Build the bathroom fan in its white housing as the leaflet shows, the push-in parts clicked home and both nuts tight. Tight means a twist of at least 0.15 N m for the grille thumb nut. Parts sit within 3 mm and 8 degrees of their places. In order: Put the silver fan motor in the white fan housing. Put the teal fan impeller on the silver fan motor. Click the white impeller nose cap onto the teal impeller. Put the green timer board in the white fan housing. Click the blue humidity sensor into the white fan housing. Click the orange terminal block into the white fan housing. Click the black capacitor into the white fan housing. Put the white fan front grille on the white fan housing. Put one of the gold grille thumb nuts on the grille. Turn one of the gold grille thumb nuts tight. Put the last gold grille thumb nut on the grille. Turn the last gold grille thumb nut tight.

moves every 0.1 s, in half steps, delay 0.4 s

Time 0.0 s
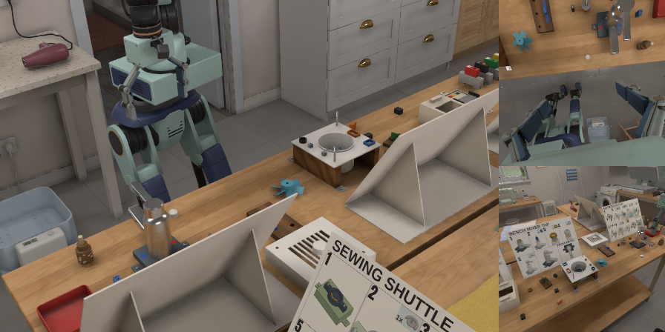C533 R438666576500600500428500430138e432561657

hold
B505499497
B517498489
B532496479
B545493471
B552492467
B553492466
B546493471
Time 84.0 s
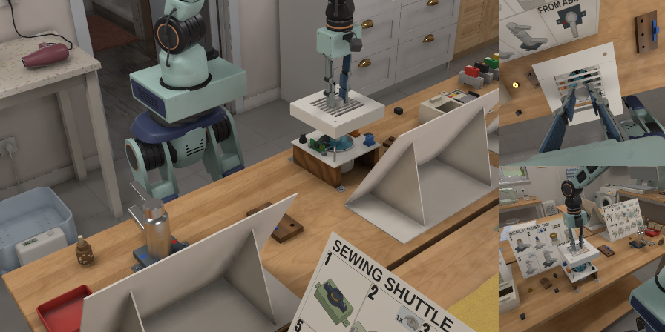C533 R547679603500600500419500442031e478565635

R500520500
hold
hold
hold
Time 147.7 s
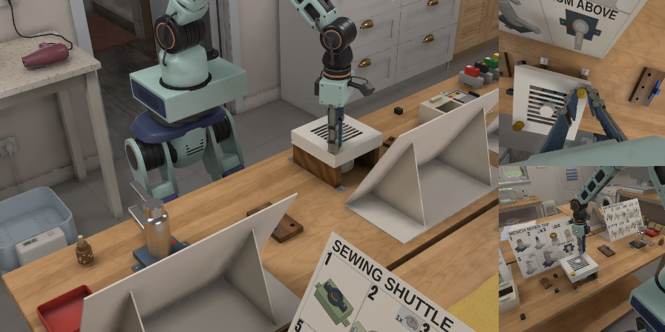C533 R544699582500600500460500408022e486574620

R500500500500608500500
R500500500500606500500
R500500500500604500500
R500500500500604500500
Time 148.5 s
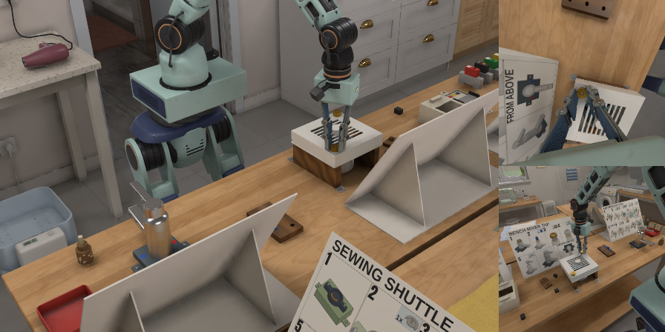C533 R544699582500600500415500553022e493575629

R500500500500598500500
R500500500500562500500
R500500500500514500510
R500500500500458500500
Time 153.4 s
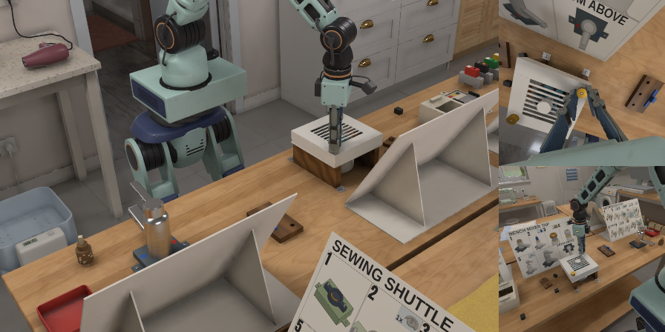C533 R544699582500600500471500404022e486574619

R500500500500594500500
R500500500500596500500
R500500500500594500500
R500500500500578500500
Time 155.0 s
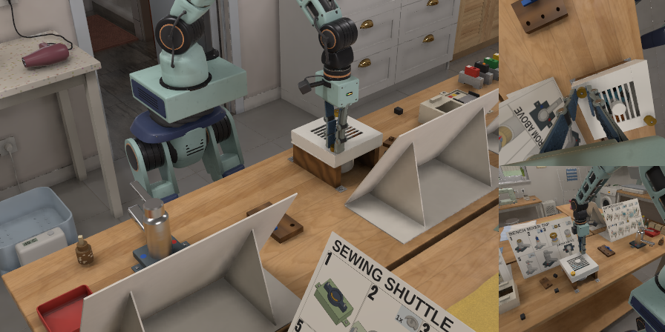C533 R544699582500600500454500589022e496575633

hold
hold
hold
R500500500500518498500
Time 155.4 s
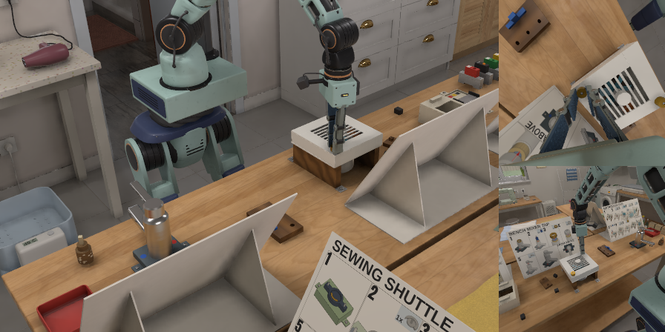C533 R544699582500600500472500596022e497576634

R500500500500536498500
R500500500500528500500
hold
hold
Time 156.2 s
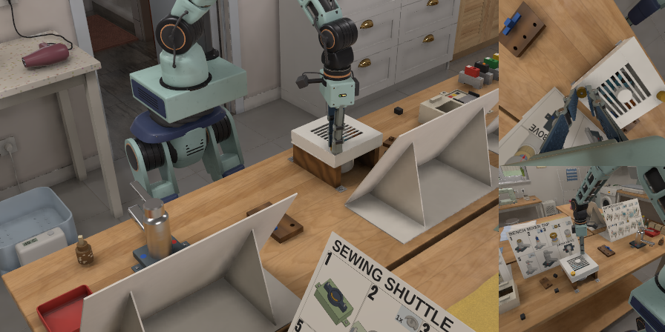C533 R544699582501600500484500599022e498576635

hold
hold
R500500500500502500511
hold
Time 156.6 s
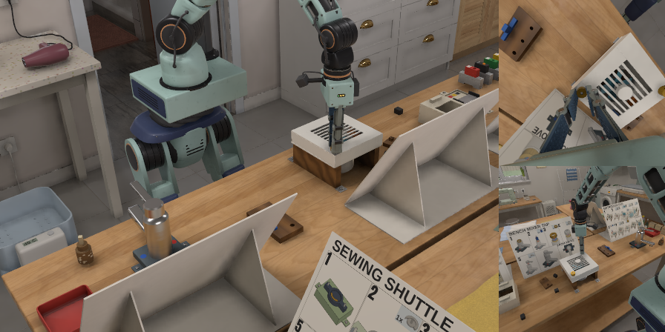C533 R544699582501600500490500600022e498576635

hold
hold
R500488500
R498466500
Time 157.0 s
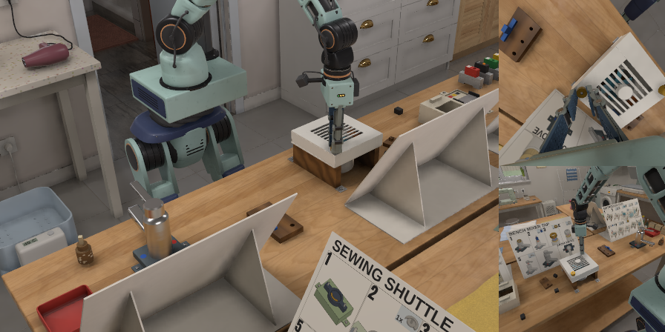C533 R544699582501600500491500600028e498576635

R491444511500500500540
R479428527500500500540
R468426542500500500540
R460438553500500502540
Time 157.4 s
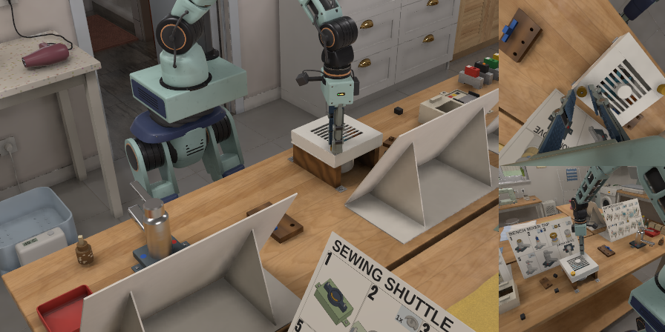C533 R544697582501600500492500600033e498576636

R461456551500500502540
R472472537500500502540
R482484522502500502540
R493494509502500502538
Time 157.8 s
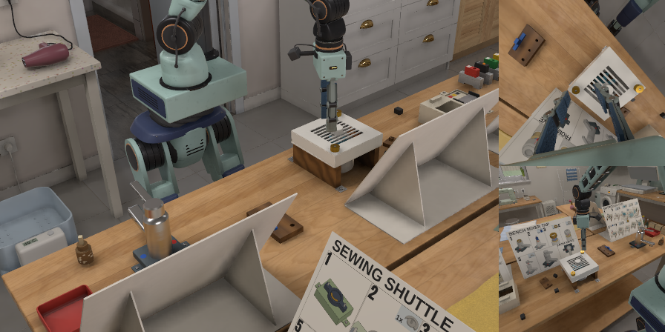C533 R539682589501600500492500600065e487568641

hold
hold
R500500500
hold
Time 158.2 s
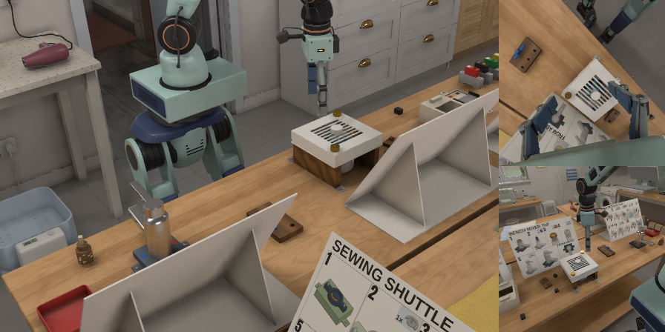C533 R534676596501600500492500600115e476563646

hold
hold
hold
hold
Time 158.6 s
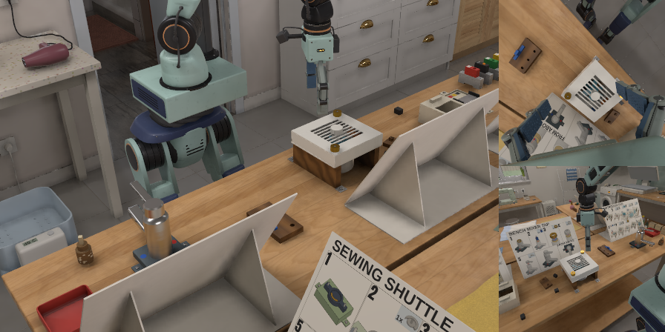C533 R534676596500600500492500600138e476563646

hold
hold
hold
hold
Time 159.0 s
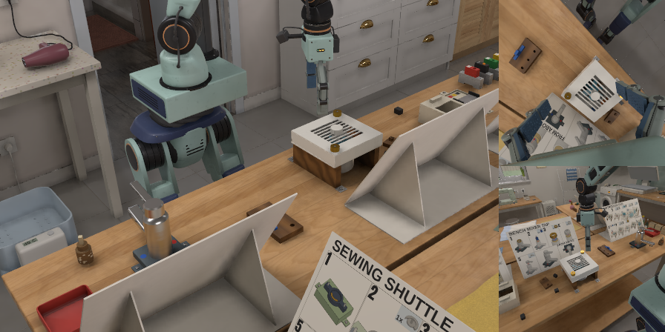C533 R534676596500600500492500600138e476563646

hold
hold
hold
hold
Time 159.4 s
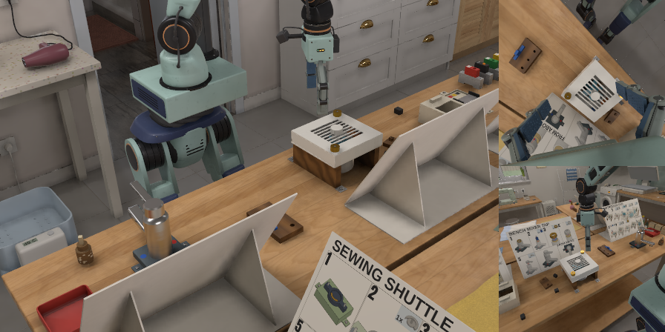C533 R534676596500600500492500600138e476563646

done
